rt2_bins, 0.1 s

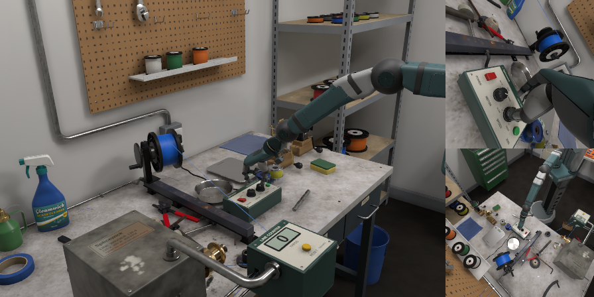R 637 476 907, 12 -10 -99, 63 78 0, 21, tips 15 21 124, 15 71 125, 7 44 74. Base. Camera -544 971 1546, 88 -28 -37, -31 -95 -3

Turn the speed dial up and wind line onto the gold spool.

0 131 123 129 120 118 142 199 128 128 128 128 128 128 128 128 128 128 128 128
